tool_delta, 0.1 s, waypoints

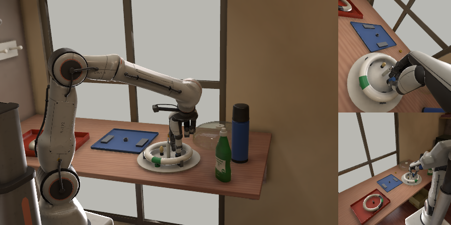R 13 611 1406, -1 100 0, -12 0 99, 11, tips 21 47 177, 34 77 178, 9 81 178, -14 57 93, -31 55 85. Base. Camera 1433, -1 31 95, 100 3 0

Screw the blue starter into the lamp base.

R500500501500500539489t502522493i498493496m499489495r499500496l501501496 B500499500
